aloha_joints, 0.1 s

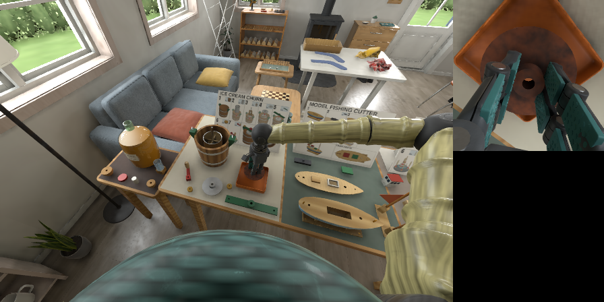R joints 90 45 71 119 81 73 -30, 612 -130 852, 0 0 -100, 96 26 0, 28. Torso joints 691. Base. Head 1 49. Camera 129 0 1537, 66 1 -75, 2 -100 0
[1.574, 0.784, 1.235, 2.078, 1.409, 1.276, -0.520, 0.25, 0.691, 0.000, 0.000, 0.000, 0.019, 0.854]

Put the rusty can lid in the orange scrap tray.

[1.568, 0.782, 1.228, 2.078, 1.394, 1.268, -0.515, 0.00, 0.692, 0.000, 0.000, 0.000, 0.019, 0.854]
